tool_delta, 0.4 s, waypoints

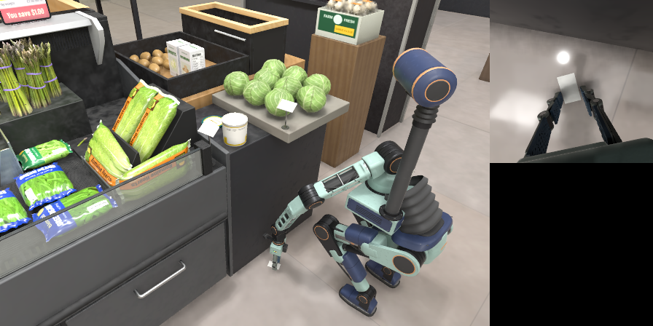R 181 1562 1214, 0 100 0, 39 0 92, 44. Camera 1584, 0 58 81, 100 0 0

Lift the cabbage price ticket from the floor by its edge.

R500500505500500500492
